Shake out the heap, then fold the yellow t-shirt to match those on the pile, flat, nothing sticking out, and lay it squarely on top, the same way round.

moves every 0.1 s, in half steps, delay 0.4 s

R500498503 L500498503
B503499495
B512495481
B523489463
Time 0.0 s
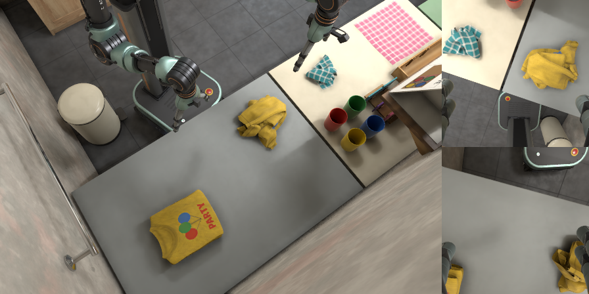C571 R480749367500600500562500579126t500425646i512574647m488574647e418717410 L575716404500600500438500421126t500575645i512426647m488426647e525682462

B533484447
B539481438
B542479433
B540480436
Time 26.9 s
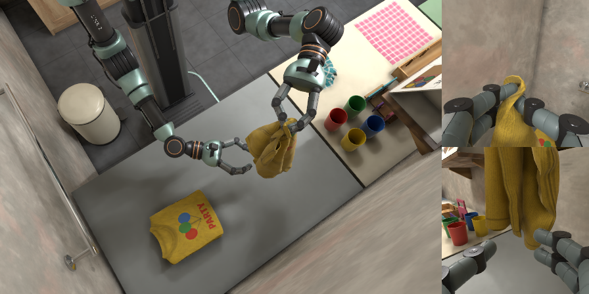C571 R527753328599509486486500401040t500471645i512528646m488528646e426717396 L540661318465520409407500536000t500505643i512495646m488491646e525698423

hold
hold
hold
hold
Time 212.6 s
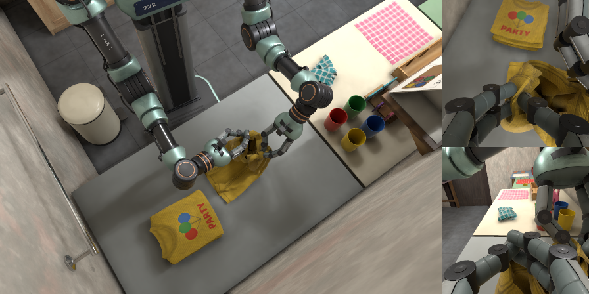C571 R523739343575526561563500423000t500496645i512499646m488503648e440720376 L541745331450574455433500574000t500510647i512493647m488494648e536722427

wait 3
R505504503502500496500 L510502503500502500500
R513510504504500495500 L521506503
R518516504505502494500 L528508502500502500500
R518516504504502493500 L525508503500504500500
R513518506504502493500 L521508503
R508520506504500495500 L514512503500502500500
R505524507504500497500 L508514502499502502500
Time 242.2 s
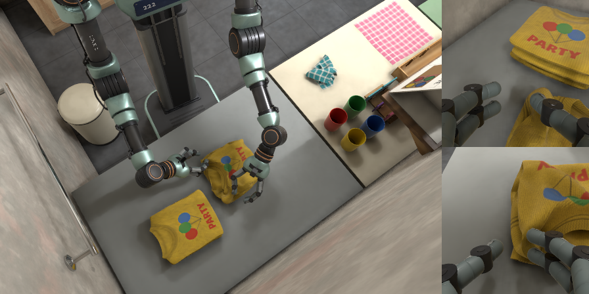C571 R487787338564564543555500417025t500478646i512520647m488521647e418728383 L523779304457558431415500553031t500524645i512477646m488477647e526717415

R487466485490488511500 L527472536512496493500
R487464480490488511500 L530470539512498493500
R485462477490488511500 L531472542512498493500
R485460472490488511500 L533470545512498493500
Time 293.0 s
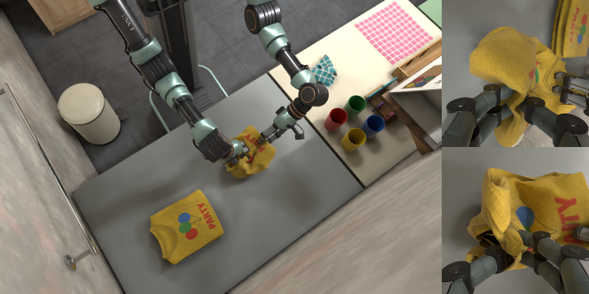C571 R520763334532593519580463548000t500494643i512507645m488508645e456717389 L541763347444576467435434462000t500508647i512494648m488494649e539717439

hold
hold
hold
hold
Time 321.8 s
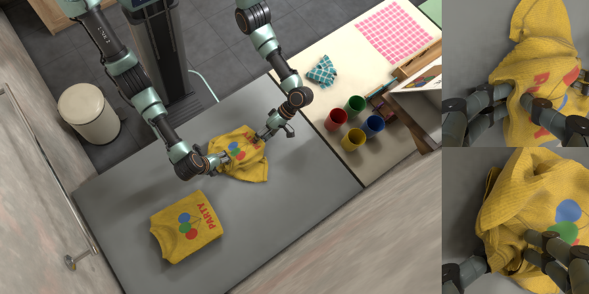C571 R506791335544585530571447548020t500480645i512518646m488518647e437720381 L541791358447577464436436457011t500515645i512487646m488487646e532724445

R467464485500512500500 L511468513500512500500t500504500i500495500
R469468489500512500500 L507470511500514500500
R473474491500514500500t500497500i500504500m500504500 L504474509498514499500t500504500i500495500m500495500
R476478493507520504500t500495500i500506500m500506500 L500476504491518495500t500505500i500494500m500495500
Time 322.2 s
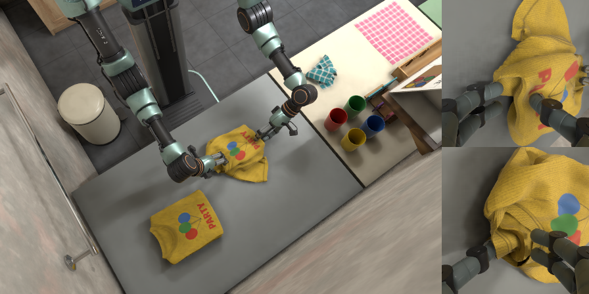C571 R501788332545585528572447545036t500473646i512525647m488525647e433722382 L544788360445577466435436460031t500525645i512477646m488477646e534724445

R479478492514526508500i500505500m500505500 L497478505483522490500
R481480493517530510500 L494478506478524487500
R480480495516530512500 L493478508477524489500i500499500
R479482497516530512500 L491480507477524489500
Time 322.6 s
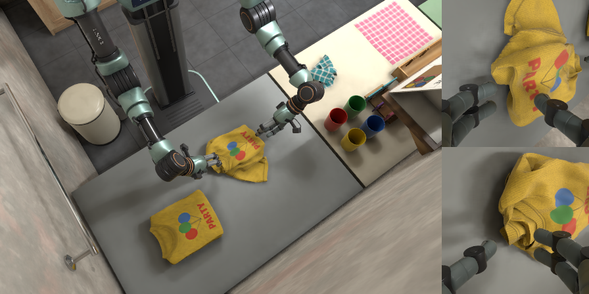C571 R495782329547585524576447538041t500471646i512528647m488528647e427725384 L545782362443577471431436466041t500530645i512472646m488471646e536723445

R480482495517530510500 L491480507477524489500
R481484496517530510500 L490480506478524487500
R481482496517528510500 L490480506478524487500
R481484496516530512500 L488480505478524487500
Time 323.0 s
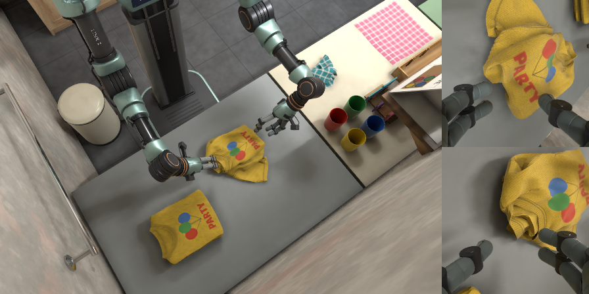C571 R491778328546586523585450516049t500467646i512533647m488533647e424725383 L545778363444577469422438487049t500534645i512467646m488468646e535724448

R481484496516530512500 L487480506475526488500
R485486498516530512500 L485482505477526489500
R485484498517530510500 L484484504477524489500
R484486500517530510500 L482484503478524487500
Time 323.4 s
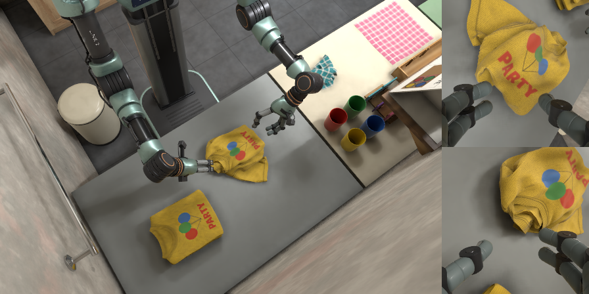C571 R487775327545586524589456492049t500466646i512533647m488533647e422725382 L543774364445577466417445510049t500534645i512467646m488468646e533726451

R484488500517530510500 L482484503478524487500
R486490501516530512500 L480484502478524487500
R486490501516530512500 L477486503475524488500
R487490502517528510500 L476488502477524489500
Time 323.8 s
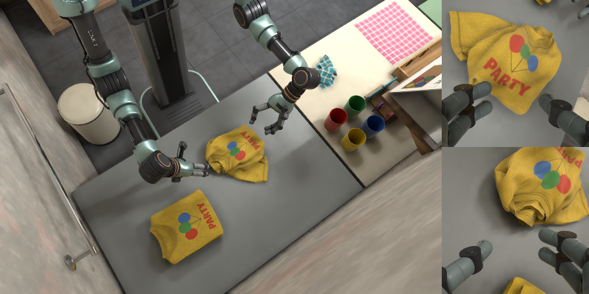C571 R484772326543587525588466468049t500466646i512533647m488533647e420725381 L541770364446576463416456534049t500534645i512467646m488468646e530727454

R488492505517530510500 L474488501477524489500
R490492506516530512500 L472490500478524487500
R490494506516530512500 L470492499478524487500
R492494505516528509500 L466492499478524487500
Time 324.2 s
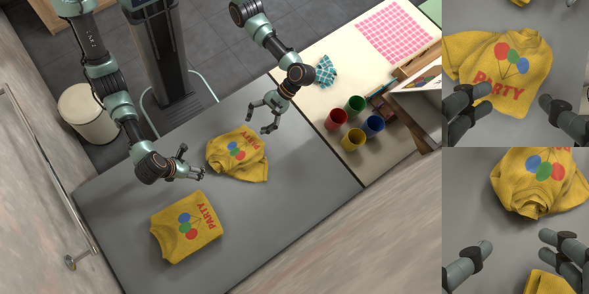C571 R481770325542587526581478446049t500466646i512533647m488533647e418724380 L537768365446574460421472554049t500534645i512467646m488468646e527729456

R494496506516528509500 L466494499478522490500
R496498507510518506500 L478494498485514494500
R498498503 L491496499495506497500
hold
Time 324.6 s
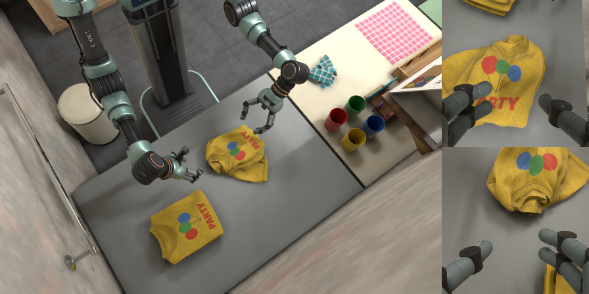C571 R479769326541587528568491428050t500466646i512533647m488533647e417724379 L531766364446572457430489570049t500534645i512467646m488468646e522730457

hold
hold
hold
hold
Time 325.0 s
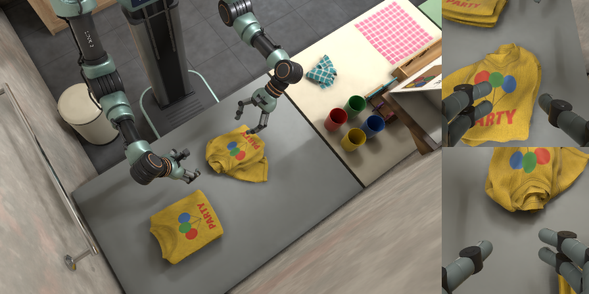C571 R478769327541587529558500419050t500466646i512533647m488533647e416724379 L526765364445571456437500578049t500534645i512467646m488468646e518730458

R501498503
hold
R501498503
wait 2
R501498505
R505498508 B501500497
R511498509500498500500 B502500493
R515498511500496500500 B504500490
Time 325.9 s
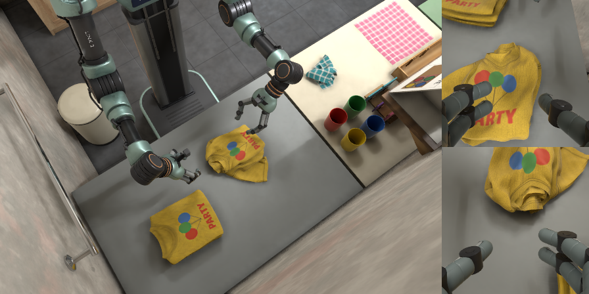C571 R478768327541587529559500419050t500466646i512533647m488533647e416724379 L526765363445571456437500578049t500534645i512467646m488468646e518730458

R520498514500494500500 B505499487
R525498517500494500500 B506499484
R530498521500492500500 B506499481
R529498522500492500500 B507499480
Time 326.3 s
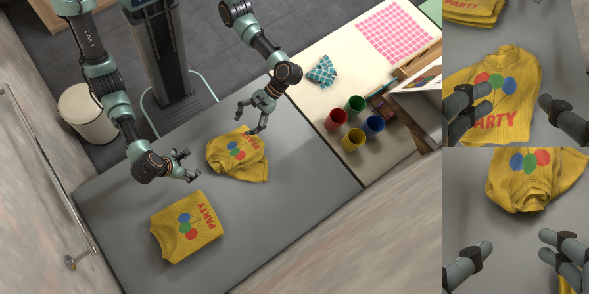C571 R478768327541587529558500419050t500466646i512533647m488533647e417725380 L525765362444571457438500579049t500534645i512467646m488468646e518730457

R534498526500490500500 B508499478
R536498527500490500500 B508499477
R534500525500490500500 B508499476
R535498525500492500500 B508498476
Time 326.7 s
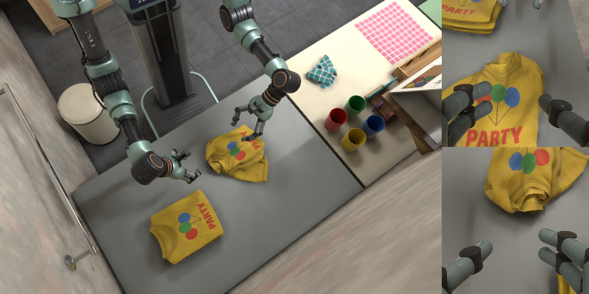C571 R479768327541586529559500419050t500466646i512533647m488533647e419725381 L522765356443571459442500581049t500534645i512467646m488468646e519730452

R534498526500492500500 B508499477
R533498525500492500500 B508499478
R530498523500492500500 B507499480
R527496519500492500500 B506499482
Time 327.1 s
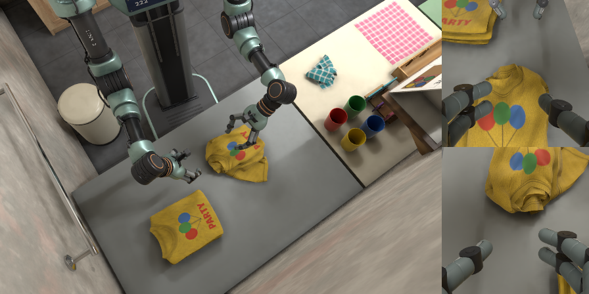C571 R479769327541586530559500419050t500466646i512533647m488533647e422725382 L516765349440571463448500585049t500534645i512467646m488468646e519730444

R524498517500494500500 B505499484
R518498515498496499500 B504499488
R513498513498496499500 B503499491
B502500494
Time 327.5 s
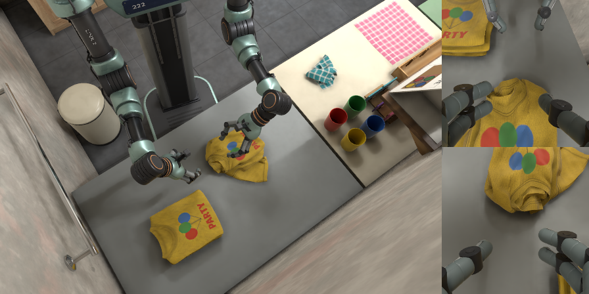C571 R478769327541586530558500419050t500466646i512533647m488533647e425724383 L510765342438571467453500588049t500534645i512467646m488468646e520730437

R501498504
hold
R501498503
hold
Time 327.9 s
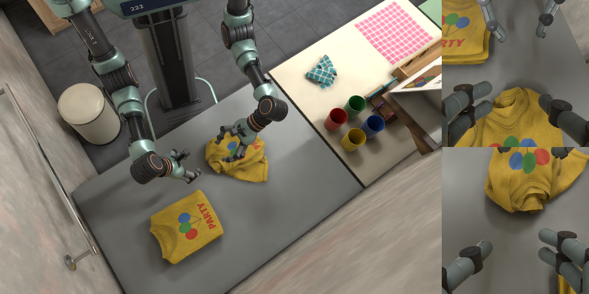C571 R478768327541587529559500419050t500466646i512533647m488533647e426724384 L507765339437571469456500590049t500534645i512467646m488468646e519730433

hold
L500500500502498501500
L503504497510490501500t500496500i500505500m500505500
L507508492520482502500
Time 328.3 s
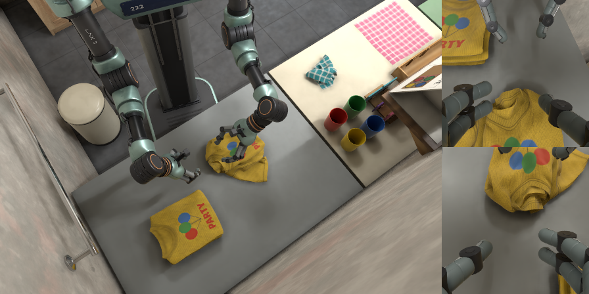C571 R478768327541587529558500419050t500466646i512533647m488533647e426724384 L507765339437571469456500590049t500534645i512467646m488468646e519730433

L510508488526476504500t500496500
L511508487527474502500t500496500i500505500m500505500
L510508488527474502500t500496500i500505500
L509508490527474502500t500499500i500501500m500501500
